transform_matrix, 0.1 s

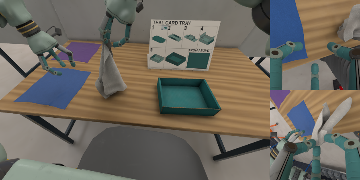R 473 167 1112, 6 55 -84, -85 -41 -34, 16, tips 0 -6 145, 26 15 146, -8 9 146. L 451 391 979, 5 -26 -97, 35 -90 26, 60, tips 0 38 147, 33 -19 147, -33 -19 146. Base. Head 9 49. Camera 103 14 1278, 65 10 -75, 15 -99 0
right matrix: 0.530 -0.845 0.064 0.473 -0.728 -0.415 0.546 0.167 -0.435 -0.336 -0.836 1.112; gripper: 0.016; thumb: 0.000 -0.006 0.145; index: 0.026 0.015 0.146; middle: -0.008 0.009 0.146
left matrix: 0.937 0.346 0.048 0.451 0.346 -0.903 -0.256 0.391 -0.045 0.256 -0.966 0.979; gripper: 0.060; thumb: 0.000 0.038 0.147; index: 0.033 -0.019 0.147; middle: -0.033 -0.019 0.146
base: 0.000 0.000 0.000
head: 0.149 0.849

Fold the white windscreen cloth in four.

right matrix: 0.524 -0.850 0.052 0.473 -0.741 -0.425 0.521 0.138 -0.420 -0.312 -0.852 1.089; gripper: 0.001; thumb: 0.000 0.000 0.142; index: 0.026 0.016 0.146; middle: -0.001 0.000 0.141
head: 0.152 0.850
